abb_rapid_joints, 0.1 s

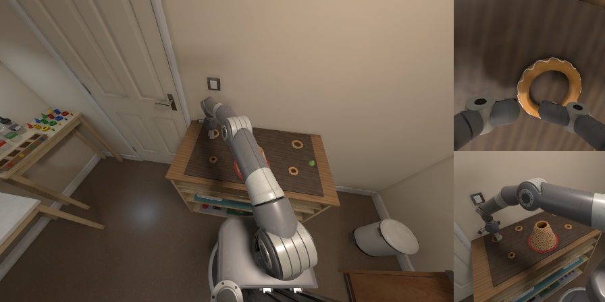R joints -17 74 8 42 -31 66 7, 810 260 55, 15 0 -99, 99 1 15, 18, tips 0 -22 158, 30 124 157, 0 19 160, -30 121 161. Torso joints 861. Base. Camera 14 156 872, 61 0 -79, 0 -100 0
MoveAbsJ [-17.3,74.3,8.1,41.8,-30.8,66.0,6.9], vmax, fine, tool0;
g_MoveTo 17.5;
Set_thumb [0.0,-21.6,157.9];
Set_index [30.3,124.3,156.9];
Set_middle [0.0,19.3,160.2];
Set_ring [-30.3,120.5,160.7];
Set_torso [860.6];
Set_base [0.0,0.0,0.0];

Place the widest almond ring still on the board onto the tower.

MoveAbsJ [-17.3,76.0,8.1,41.4,-30.5,64.5,7.5], vmax, fine, tool0;
g_MoveTo 17.7;
Set_thumb [0.0,-21.1,157.9];
Set_index [30.3,123.7,156.9];
Set_middle [0.0,19.4,160.1];
Set_ring [-30.3,124.0,157.4];
Set_base [0.1,0.0,0.0];
